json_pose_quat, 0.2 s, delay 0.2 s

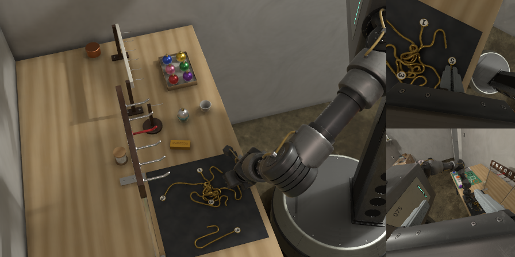R 339 -51 679, -22 88 -42, 97 26 3, 110. L 428 304 20, 22 -34 -91, -83 -55 0, 4. Camera 366 1223 1465, 13 -61 -78, -99 -14 -5
{"right": {"position": [0.339, -0.051, 0.679], "rotation": [0.420, -0.506, -0.672, -0.340], "gripper": 0.110}, "left": {"position": [0.428, 0.304, 0.020], "rotation": [0.099, 0.862, -0.463, 0.182], "gripper": 0.004}}

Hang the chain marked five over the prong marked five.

{"left": {"position": [0.431, 0.306, 0.058], "rotation": [0.092, 0.881, -0.420, 0.198], "gripper": 0.000}}
